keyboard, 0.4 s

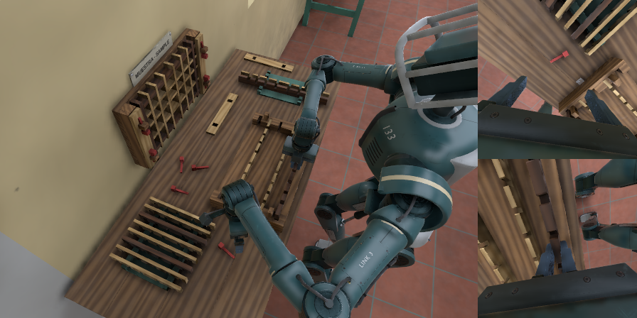R 220 948 659, 1 100 2, 92 0 -39, 13. L 5 869 374, 0 100 0, -12 0 99, 110. Base. Camera 1039, 1 81 59, 100 -1 0

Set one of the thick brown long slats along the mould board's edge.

R> a1 f4 s3 x13
